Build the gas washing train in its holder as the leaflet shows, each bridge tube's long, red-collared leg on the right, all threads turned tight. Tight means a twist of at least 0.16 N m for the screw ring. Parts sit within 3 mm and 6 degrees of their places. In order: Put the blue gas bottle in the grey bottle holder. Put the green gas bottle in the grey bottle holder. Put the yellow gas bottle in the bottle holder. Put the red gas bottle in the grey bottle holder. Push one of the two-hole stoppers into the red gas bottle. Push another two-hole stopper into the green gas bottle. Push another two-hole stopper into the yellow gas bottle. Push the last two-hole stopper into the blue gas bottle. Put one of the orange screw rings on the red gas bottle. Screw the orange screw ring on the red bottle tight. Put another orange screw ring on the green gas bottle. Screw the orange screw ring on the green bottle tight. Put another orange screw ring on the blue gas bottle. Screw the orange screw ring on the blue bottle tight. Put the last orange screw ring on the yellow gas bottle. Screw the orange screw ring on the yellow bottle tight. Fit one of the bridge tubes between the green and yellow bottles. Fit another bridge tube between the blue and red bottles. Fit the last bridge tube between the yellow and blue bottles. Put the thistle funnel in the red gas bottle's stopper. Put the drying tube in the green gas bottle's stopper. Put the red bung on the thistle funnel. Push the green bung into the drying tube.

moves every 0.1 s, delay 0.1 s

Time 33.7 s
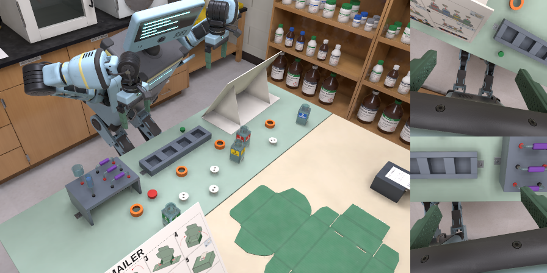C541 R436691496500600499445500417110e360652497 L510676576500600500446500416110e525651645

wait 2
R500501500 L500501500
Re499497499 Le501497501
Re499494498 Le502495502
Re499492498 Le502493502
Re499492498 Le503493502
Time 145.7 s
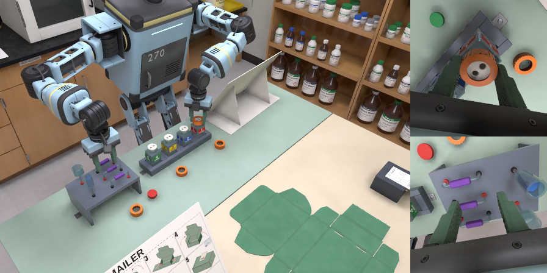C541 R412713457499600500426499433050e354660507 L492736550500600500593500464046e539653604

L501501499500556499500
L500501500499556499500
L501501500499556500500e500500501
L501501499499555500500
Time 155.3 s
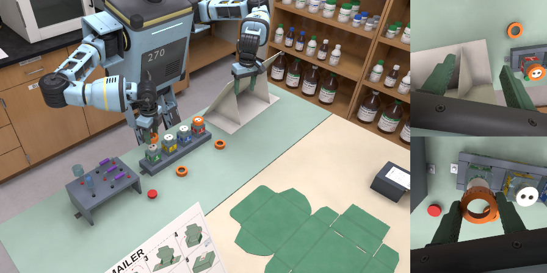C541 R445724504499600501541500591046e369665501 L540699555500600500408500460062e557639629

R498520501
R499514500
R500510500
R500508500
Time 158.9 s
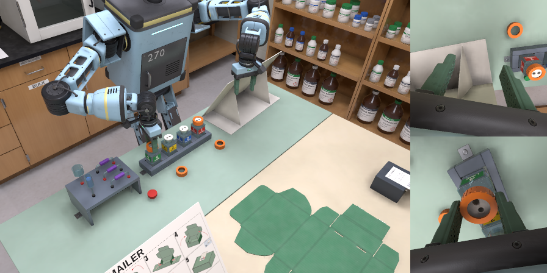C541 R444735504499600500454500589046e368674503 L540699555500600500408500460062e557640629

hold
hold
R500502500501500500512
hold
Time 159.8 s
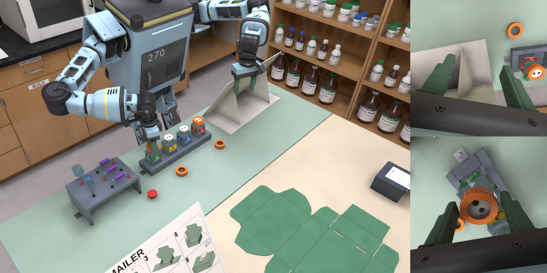C541 R444736504500600500463500593058e368675503 L540699555500600500408500460062e557640629

R500499500500453500500
R499499499500446500500
R500500500500443500500
R500500500500443500500
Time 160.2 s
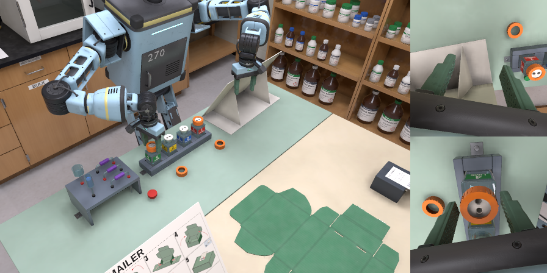C541 R444736504499600500415499552058e368673502 L540699555500600500408500460062e557640629

R500500500500443500500e501496499
R500500500500443500500
R500500500500444500500
R500501500500444500500
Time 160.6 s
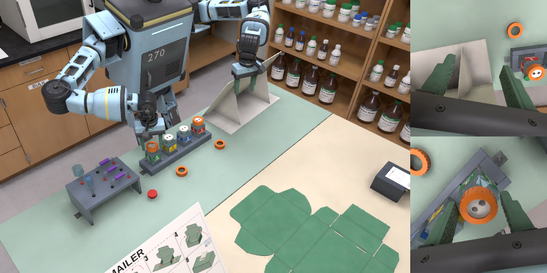C541 R444736504499600500404499471058e369672502 L540699555500600500408500460062e557639629

R500500500500443499500
R500499500500443499500e500495499
R500499500500443500500
R500500500500443500500
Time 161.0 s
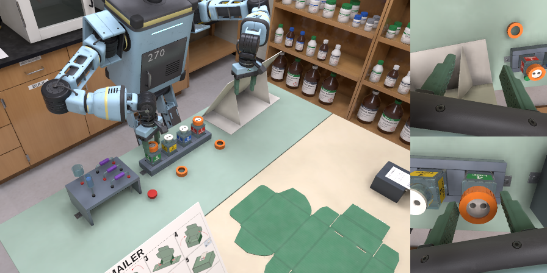C541 R444736504500600500458500409058e368672502 L540699555500600500408500460062e557640629

R500500500500444500500
R500500500500444500500
R500500500500443500500e501496499
R500500500500444500500
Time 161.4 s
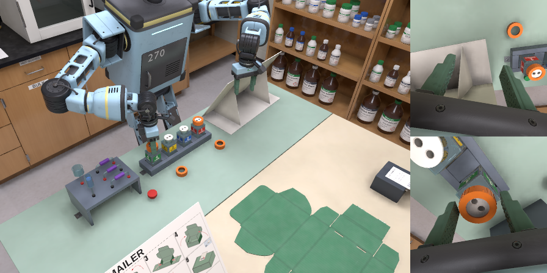C541 R444736504499600500539501408058e369671502 L540699555500600500408500460062e557640629

R500500500500455500500
R500501500500468500460
R500500500500482500460
R500500500500494500460
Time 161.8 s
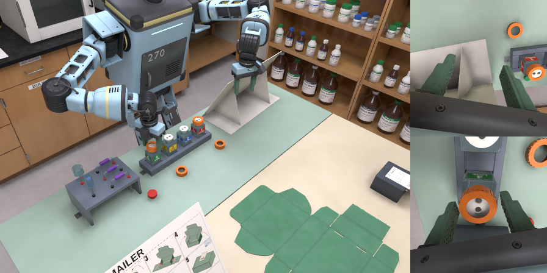C541 R444736504499600500588501452055e369670502 L540699555500600500408500460062e557640629

R500500500500499500490
R500500500500503500490
R500500500500518500490
R500500500500535500500
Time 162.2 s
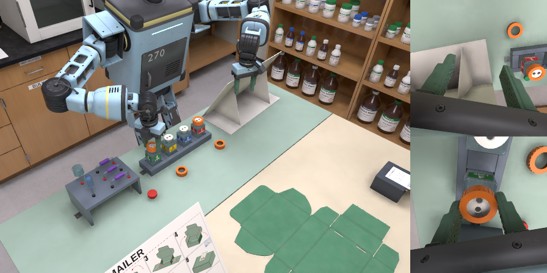C541 R444736504499600500590501456046e369670502 L540699555500600500408500460062e557640629

R500501500500547500500e500499500
R501501500500554500500
R501501500500556500500
R501501500500557500500
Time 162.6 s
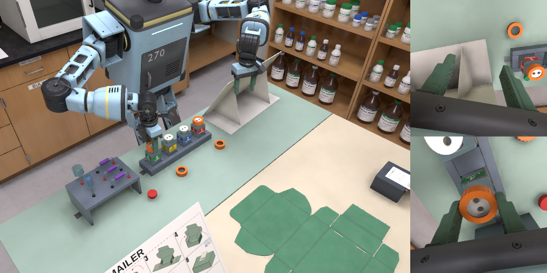C541 R444736504499600500546501411046e369670502 L540699555500600500408500460062e557640629

R501501500500557500500
R501501500500557500500
R501501500500557500500e500500500
R501501500500557500500
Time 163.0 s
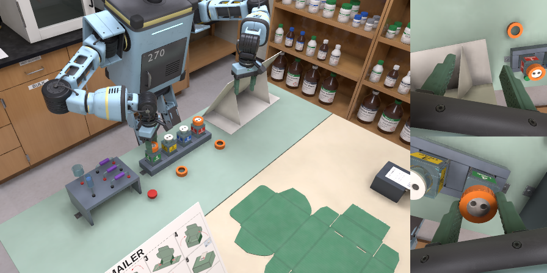C541 R444736504499600500464500407046e369672502 L540699555500600500408500460062e557640629

R500501499500556500500
R500502499499557500500
R500502499499557500500
R500502499500557500500e499500500
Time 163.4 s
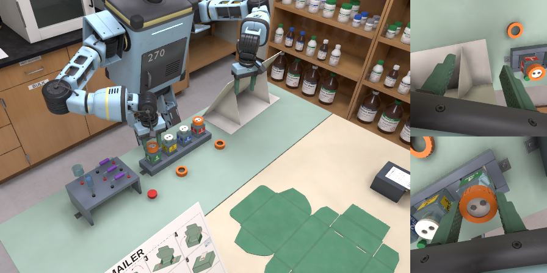C541 R444736504499600500407499464046e369673502 L540699555500600500408500460062e557640629

R500502499500557500500
R500502499500557500500
R500502500499557500500
R500502500499555500500
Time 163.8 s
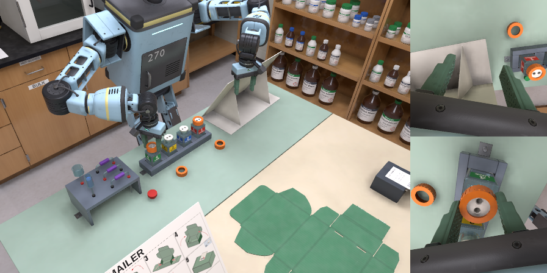C541 R444736504499600501411499546046e369674502 L540699555500600500408500460062e557640629

R500501499500545500500
R500501499500533500500e500499500
R500501499500518500500
hold
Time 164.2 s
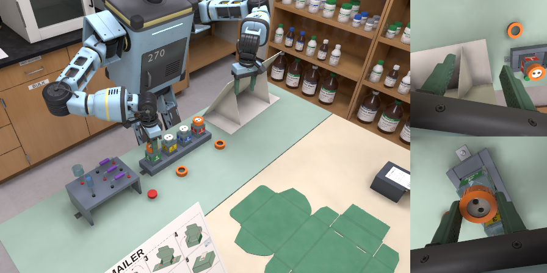C541 R444736504499600500459499591046e369675502 L540699555500600500408500460062e557640629

hold
hold
R500501500500500500512
hold
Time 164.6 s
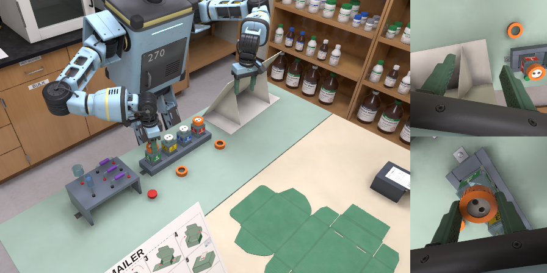C541 R444736504499600500464499593046e369674502 L540699555500600500408500460062e557640629

hold
hold
R500500500500497499500
R500500500500483499500
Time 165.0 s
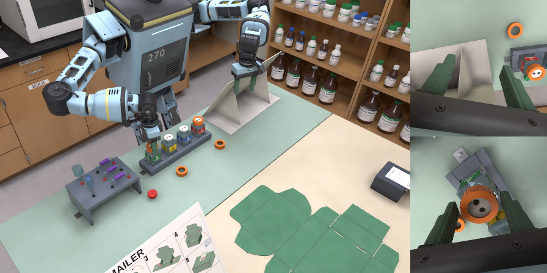C541 R444737504499600500463499593058e369674502 L540699555500600500408500460062e557640629

R500500500500466500500
R500500500500453500500
R500500500500447500500
R499500500500445500500e500495499
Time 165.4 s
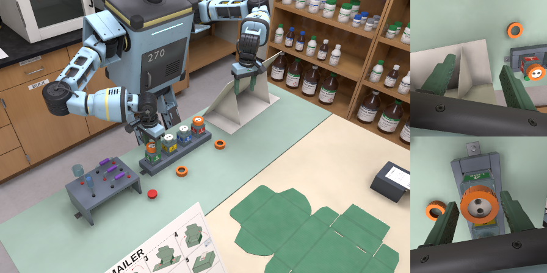C541 R444737504499600500421499561058e369674502 L540699555500600500408500460062e557640629

R500500500500444500500
R500500499500444499500
R500500500500443499500
R500500500500443500500
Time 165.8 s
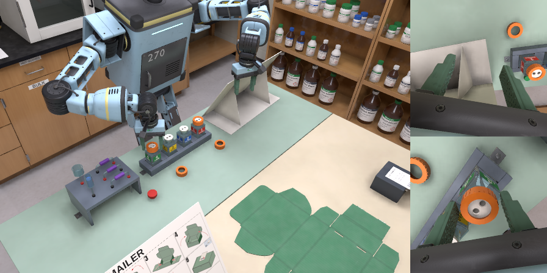C541 R444737504499600500401499483058e369673502 L540699555500600500408500460062e557640629

R500500500500444500500e502496499
R500500500500444500500
R500499500500444499500
R500500501500444500500
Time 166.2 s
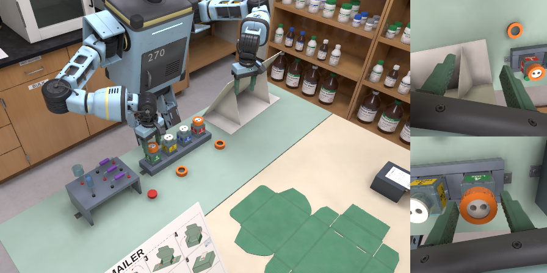C541 R444736504499600500446500416058e369672502 L540699555500600500408500460062e557639629

R500500500500444500500
R500500500500444500500e501496499
R500500500500444500500
R500500500500443499500
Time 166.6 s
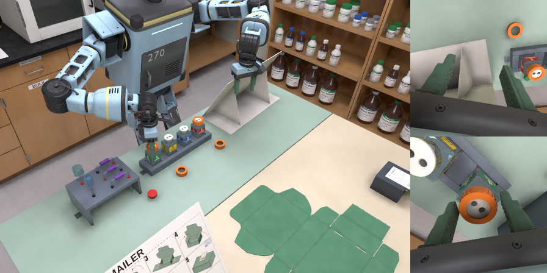C541 R444736504499600500526500403058e369671502 L540699555500600500408500460062e557640629

R500500500500443499500
R500500500500444500500
R500500500500444500500e502496498
R500500500500444500500
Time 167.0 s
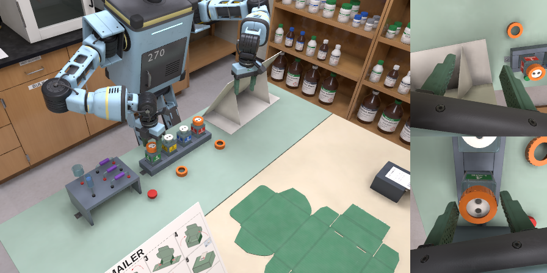C541 R444736504499600500589501455058e369671502 L540699555500600500408500460062e557640629

R500499500500446499500
R500499500500455499500
R500500500500468500460
R500501500500483500460
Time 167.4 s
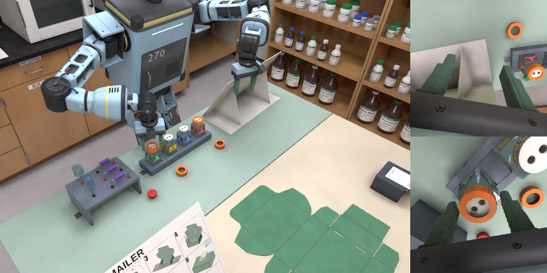C541 R444736504499600500597500524058e369669501 L540699555500600500408500460062e557640629

R500500500500494500460
R500500500500499500490
R500500500500503500490
R500500500500518500490
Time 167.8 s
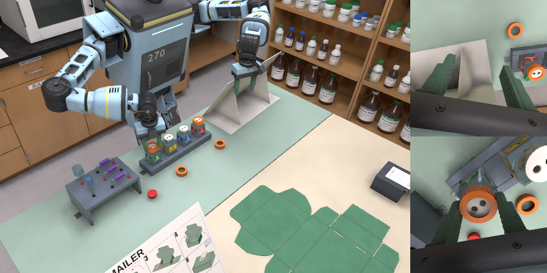C541 R444736504499600500594501534046e369670501 L540699555500600500408500460062e557640629

R500501500500535500500
R500501500500547500500e500499500
R500501500500553501500
R500502500500556501500
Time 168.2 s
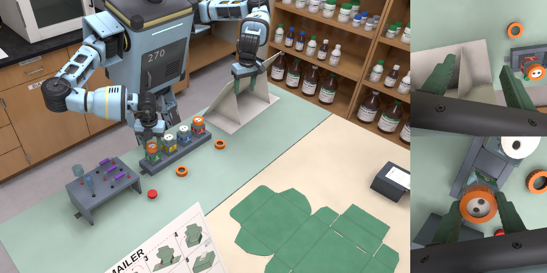C541 R444736504500600500598501480046e369670501 L540699555500600500408500460062e557640629

R500502500500557501500
R500502500500557500500
R500502500500557500500e500502501
R500502500500556501500
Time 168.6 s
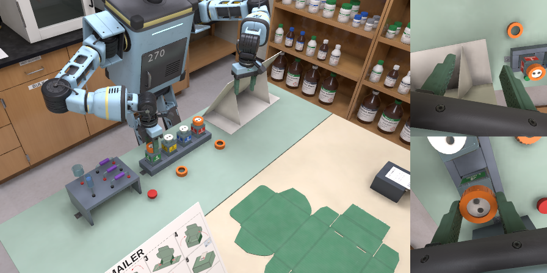C541 R444736504499600500550500414046e369671502 L540699555500600500408500460062e557640629

R501502500501557501500
R500502500500557500500e500501500
R500502500500557500500
R500502500500557500500
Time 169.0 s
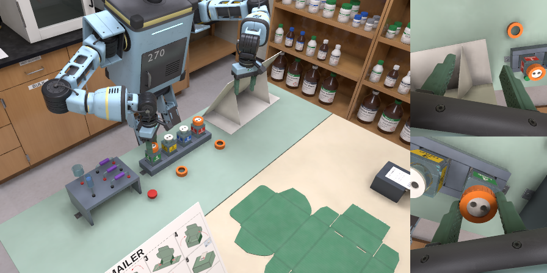C541 R444737504499600500469499405046e369672502 L540699555500600500408500460062e557640629

R501502500501557500500
R501502499501557500500
R500502500500557500500e500501500
R500502500500557500500
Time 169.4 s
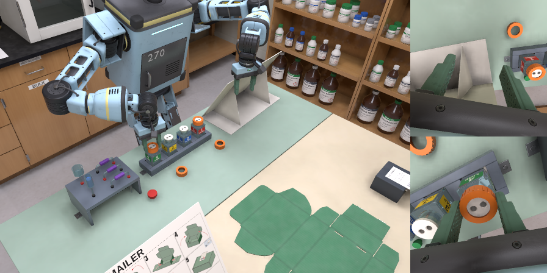C541 R444737504498600500409499460046e369673502 L540699555500600500408500460062e557640629

R500502499500556499500
R501501499500547500500
R501501500500535500500
R501501500500519500500
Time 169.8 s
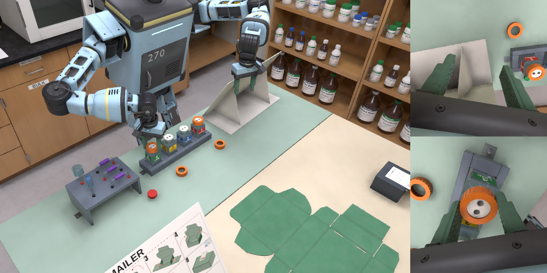C541 R444737504499600500405499530046e369674502 L540699555500600500408500460062e557640629

R500501500500508500500
hold
hold
R501500500500502500516
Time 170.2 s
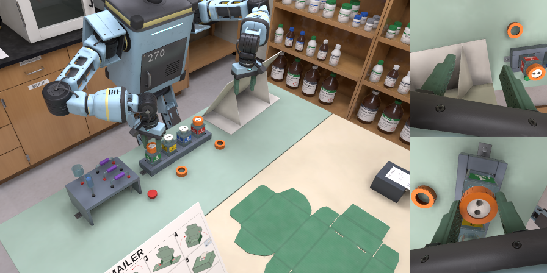C541 R444737504499600500408499539046e369674502 L540699555500600500408500460062e557640629

hold
hold
hold
hold
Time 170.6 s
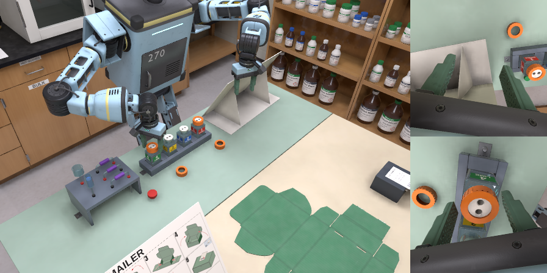C541 R445737504499600500408499540062e369674502 L540699555500600500408500460062e557640629

hold
R499494500 L503500503500497500500
R500487500500499500500 L507500507500492500500
R503478501500497500500e502490498 L514500513500485500500e506495515
R508474503500493500506 L520500518500479500500
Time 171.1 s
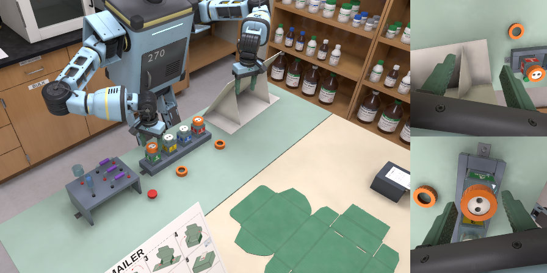C541 R444734504499600500408499540062e369674502 L542699556500600500411500455062e558640631

R516480507500485500500 L523500520500476500500
R525491512500476500500 L522502520500476500500
R535498515500468500500 L516500514500482500500
R541502517500462500500 L510499509500489500500
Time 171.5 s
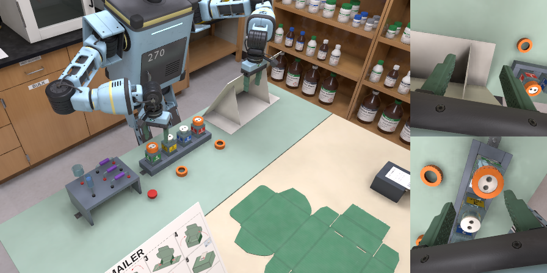C541 R451726507499600500402499520068e375672500 L550699564500600500430500428062e561638640

R544504519500459500500e547505494 L505500504
R544504520500459500500 L502500501500499500500
R544504520500458500500
R544504519501458500500
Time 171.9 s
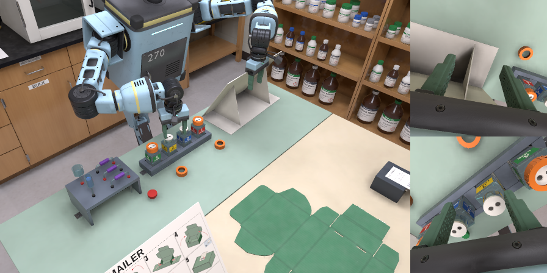C541 R469728515499600500408499461068e395674498 L553699567500600500438500422062e562638643

R544504519501458499500
R545505520500458499500
R545511520500458499500e546501512
R544518520500458499500e545503515
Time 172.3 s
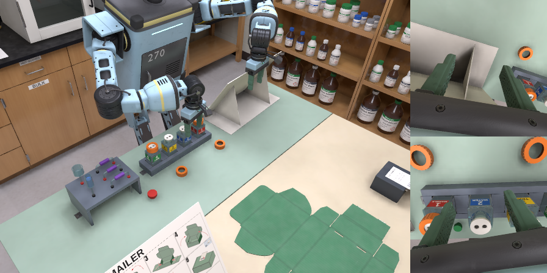C541 R488729524499600500448500415068e416676501 L553699567500600500438500422062e562638643

R542526518500461499500e541508518
R539532517500464499500e538511521
R532530514500470499500
R524525511500476499500
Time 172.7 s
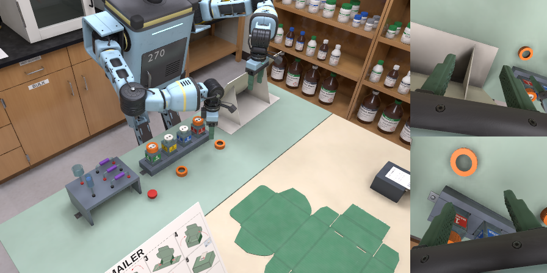C541 R507740532499600501504501400068e434679510 L553699567500600500438500422062e562638643

R516518508500484499500
R510510504500490499500
R505504502
hold
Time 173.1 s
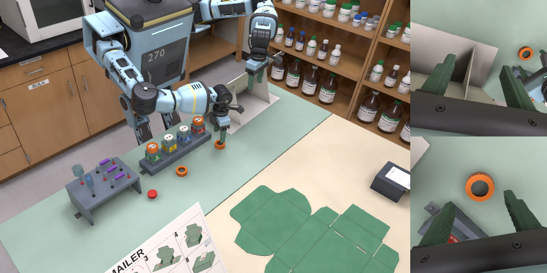C541 R514748536499600501530501405068e442682515 L553699567500600500438500422062e562638643

R500500500500500500500
hold
hold
R500505500
R501512499
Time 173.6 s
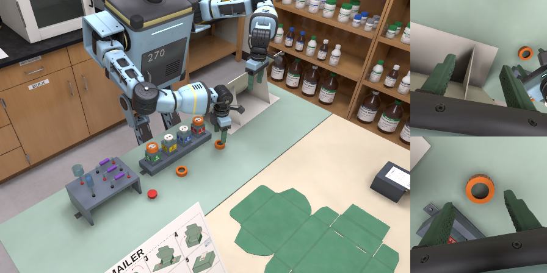C541 R515748536499600501531501405068e442682516 L553699567500600500438500422062e562638643

R501521499499500500500
R501525498
R501523499
R501516499
